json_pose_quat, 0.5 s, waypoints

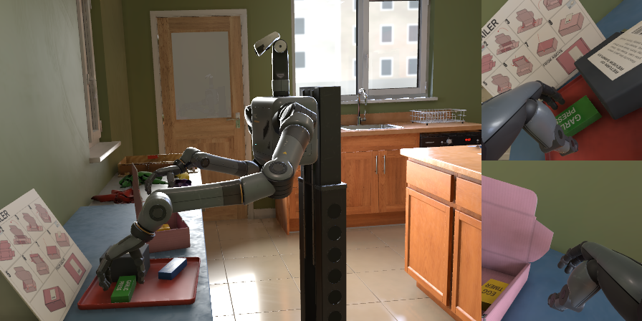R 506 -222 930, 36 37 -86, 93 -12 34, 52, tips 17 12 124, 27 81 125, 6 81 125, -16 81 121. L 684 417 846, -1 0 -100, -98 20 1, 70, tips 17 -4 124, 27 -90 125, 6 -90 125, -16 -90 121. Base. Camera 720 1641 1351, -29 -94 -16, -95 30 -4
{"right": {"position": [0.506, -0.222, 0.930], "rotation": [0.009, -0.701, -0.661, -0.267], "gripper": 0.052, "thumb": [0.017, 0.012, 0.124], "index": [0.027, 0.081, 0.125], "middle": [0.006, 0.081, 0.125], "ring": [-0.016, 0.081, 0.121]}, "left": {"position": [0.684, 0.417, 0.846], "rotation": [0.001, 0.632, -0.775, -0.003], "gripper": 0.070, "thumb": [0.017, -0.004, 0.124], "index": [0.027, -0.090, 0.125], "middle": [0.006, -0.090, 0.125], "ring": [-0.016, -0.090, 0.121]}, "base": [0.000, 0.000, 0.000]}

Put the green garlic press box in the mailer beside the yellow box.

{"right": {"gripper": 0.051, "index": [0.026, 0.080, 0.125], "middle": [0.006, 0.080, 0.125]}, "left": {"position": [0.685, 0.417, 0.826], "rotation": [0.001, 0.639, -0.769, -0.003], "thumb": [0.017, -0.003, 0.124], "index": [0.028, -0.090, 0.125], "ring": [-0.017, -0.090, 0.121]}}
